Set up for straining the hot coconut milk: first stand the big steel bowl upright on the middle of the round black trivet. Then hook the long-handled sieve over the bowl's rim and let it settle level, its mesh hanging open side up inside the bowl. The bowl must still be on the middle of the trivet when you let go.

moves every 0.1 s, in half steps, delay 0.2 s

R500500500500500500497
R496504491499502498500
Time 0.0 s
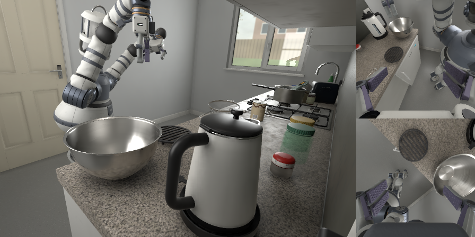C519 R467508427500600500508500400120e422482466 L462507517484565426406513531120e420496595

R487512475498508494500e497500507
R486512473498508494500e504506512
Re515510511
Re522514511
R493508483498506497493e517512510
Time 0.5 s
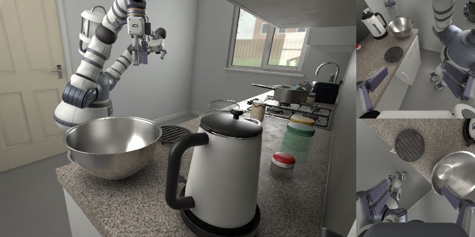C519 R465510422503600500504499400117e421482467 L462507517484565426406513531120e420496595

R477524453498514490500e516510509
R463534426499522484492e514508503
R459536416497524482500e504498492
R460538414497526482492e506498484
R460538414496526481500e522502475
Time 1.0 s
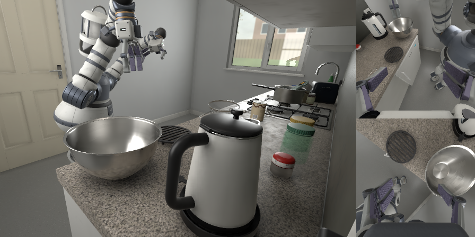C519 R460515412512599498493499400102e426485469 L462507517484565426406513531120e420496595

R460540414497526482493e540512467
R457540413499526481500e544512455
R457542413499526481492e536508443
R457538410501526480500e518498434
R459538412501526480493e506494428
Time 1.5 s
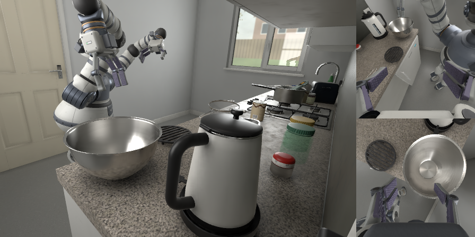C519 R448526387530595493468503405079e433486457 L462507517484565426406513531120e420496595

R459540412502526479500e506498418
R458540415504524481493e505504412
R459542412504524481500e502510404
R461540415505522479493e497514405
R461536420505522479500e493520402
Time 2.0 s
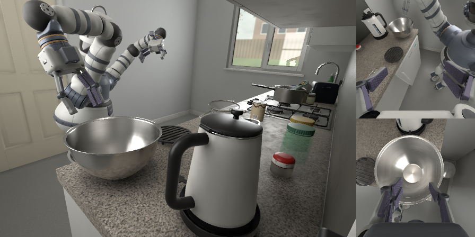C519 R438536367543589489451513414065e434485440 L462508517484565426406513531120e420496595

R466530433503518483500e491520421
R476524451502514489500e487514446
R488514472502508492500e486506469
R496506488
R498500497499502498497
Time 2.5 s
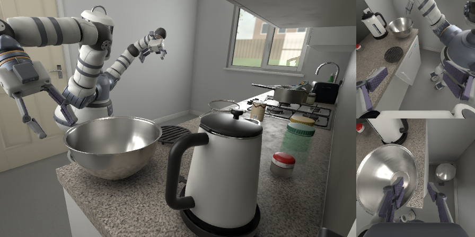C519 R430544350554583485441525423057e431490417 L462508517484565426406513531120e420497595

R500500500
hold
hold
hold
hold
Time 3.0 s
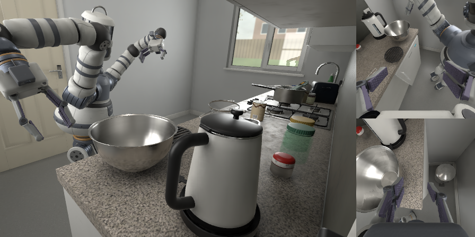C519 R430544349555582484441525423057e431490417 L462507517484565426406513531120e420496595

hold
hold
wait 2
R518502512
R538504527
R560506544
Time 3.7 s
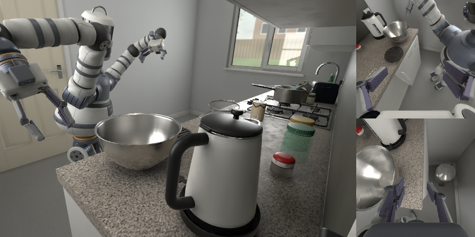C519 R430544349555582484441525423054e432490418 L462507517484565426406513531120e420496595

R571512553e549514561
R569524540e547522547
R558538521e537524525
R548552503
R540552494
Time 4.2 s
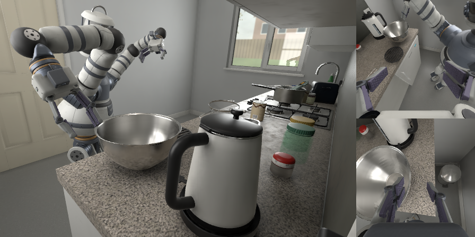C519 R446548359555582483440524423054e443494430 L462507517484565426406513531120e420496595

R531548493
R524536493
R514520495
hold
hold
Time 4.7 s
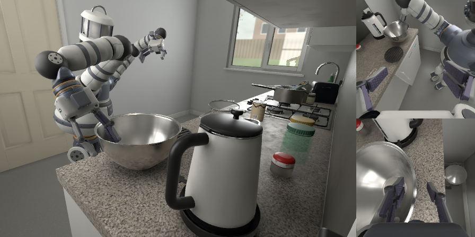C519 R455559358555582484441525423054e447498429 L462508517484565426406513531120e420496595

R500500500500500500460
R500502500500500500460
R500500500500500500460
hold
R500500500500500500460
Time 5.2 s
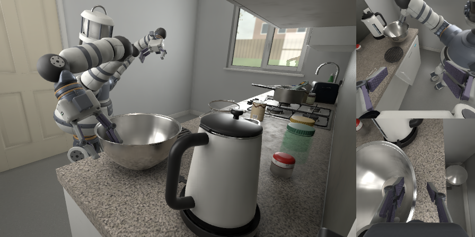C519 R455560358555582484441525423054e447498429 L462507517484565426406513531120e420496595

R500500500500500500470
hold
hold
hold
hold
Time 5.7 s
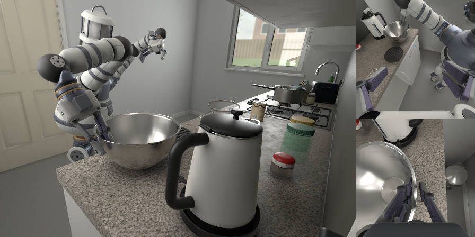C519 R455560358554582484441524423017e447498429 L462507517484565426406513531120e420496595

R500496500
R500486500e499500498
R500472500
R498460501
R498448501
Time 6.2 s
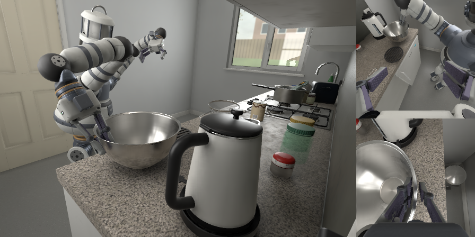C519 R455558358554583483441523423016e447498430 L462508517484565426406512531120e421497595

R498456501
R501470502
R503484501
R500494500
hold
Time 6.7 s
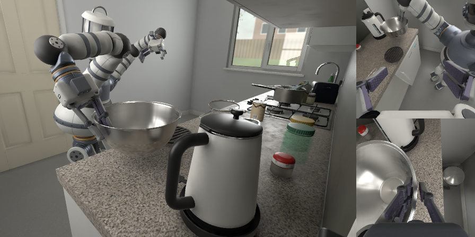C519 R455549358554582483441524423016e445495432 L462507517484565426406513531120e420497595

R500500500503500498500
R500498500
hold
R507498510503496498500e507504503
R519500524503492498500e509504513
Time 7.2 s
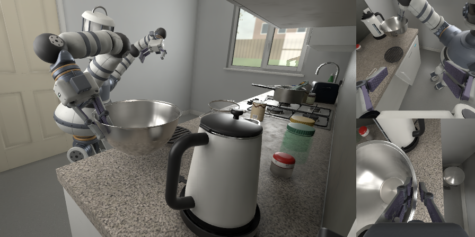C519 R455548358554582484441524423016e444495432 L462507517484565426406513531120e420497595

R537498543502486499500e511502536
R555500562502480499500
R567498575502474499500
R569496579502472499500
R567498580502472499500e511512558
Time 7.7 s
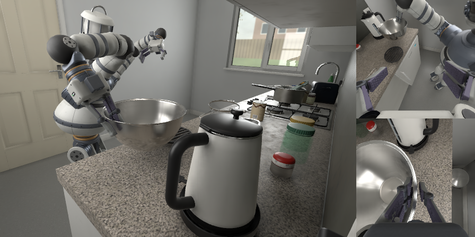C519 R462549366555582488448523418016e447496438 L463508517484565426406512531120e420497595

R570498580503472498500
R571498582503470498500
R571496582501472497500
R566498578502472499500e505514545
R561500570502474499500e507516534
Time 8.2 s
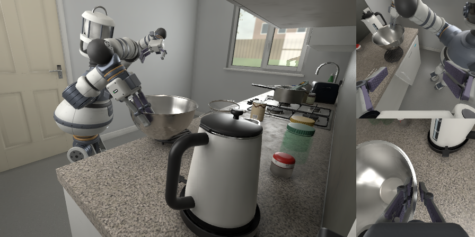C519 R483549389556583503472522406016e449500457 L462507517484565426406513531120e420497595

R545510551503480498500
R524526527
R506528508
R498526501
R500516500
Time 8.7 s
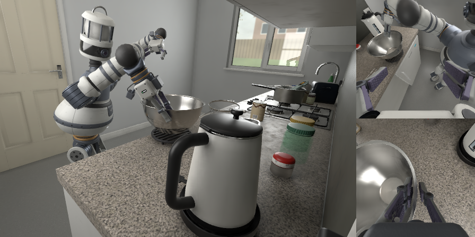C519 R494552402556582511487521403016e451504463 L462507517484565426406513531120e420497595

hold
hold
R497500499503500501500
hold
R500500500499500503538
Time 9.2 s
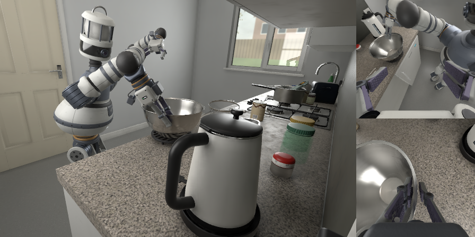C519 R494555402556582511487522403016e451504462 L462507517484565426406513531120e420497595

hold
hold
R498500501502500499500
hold
R500500500
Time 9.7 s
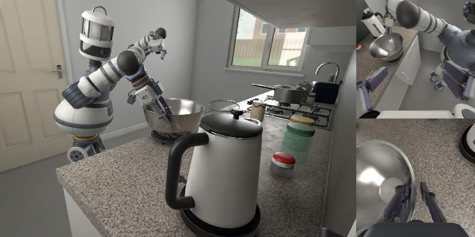C519 R494555402555583511487521403032e452504463 L462507517484565426406513531120e420497595

R500498500
R492484498
R482464495
R474446494e485478496
R471434496e483476493
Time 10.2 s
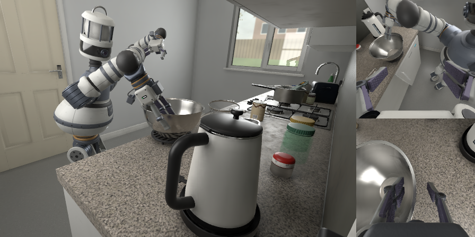C519 R493554402555583511487521403055e451504462 L462508517484565426406513531120e420497595

R475424503504504502500e478472496
R483422514509510503500e474472501 Le496496498
R509436535521522505500e482486513
R533456555533534509497e493502522
R548464566538542510500e490500524
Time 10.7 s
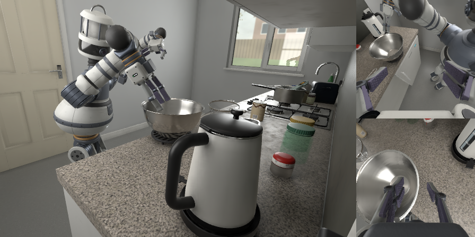C519 R487536402555583511484524404055e445497462 L462507517484565426406513531120e419495595

R553472570540544512500e488496521
R554478572538544513500e491498518 Le504504502
R554488572538542513500e487494514
R557498572537542515500e481488511
R557500575537542515500e482486505
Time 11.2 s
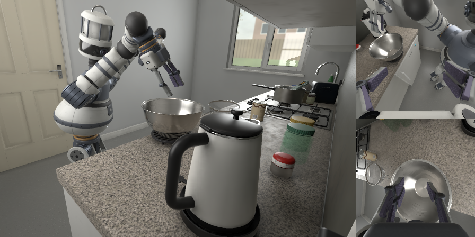C519 R498527419551584518449547428052e443497468 L462507517484565426406513531120e420496595

R557504575537544515500e486490505
R556516573536544517500e498500504
R558520574536544517500e501502502
R556522573536544517500
R553526570535542519500e514516500
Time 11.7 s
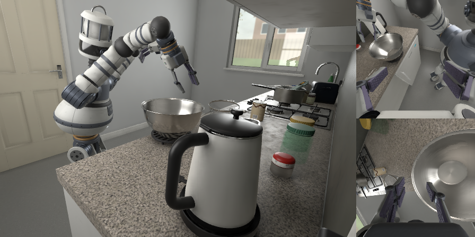C519 R513528437547584526420553471052e440495469 L462508517484565426406513531120e420496595

R553532570536542521500e517514493
R554540567535544522500e514510488
R551538567534544521500e516506484
R547550565533544523500e520512479
R548548562533542523497e521514478
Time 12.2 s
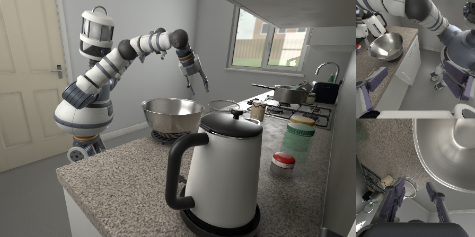C519 R528536457542584535410535525052e445499467 L462507517484565426406513531120e420496595

R544556557530540523500e531530486
R540550550526536521500
R529540538521528517500
R520528525515520511500
R511516512
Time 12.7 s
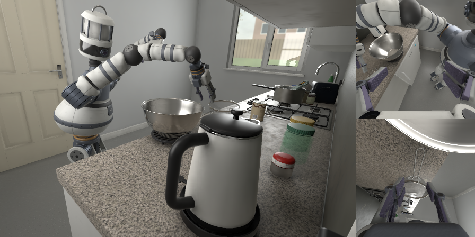C519 R539549472538582542420506560052e452506464 L462508517484565426406513531120e420496595

R503508505503504501500
R501502502
hold
hold
hold
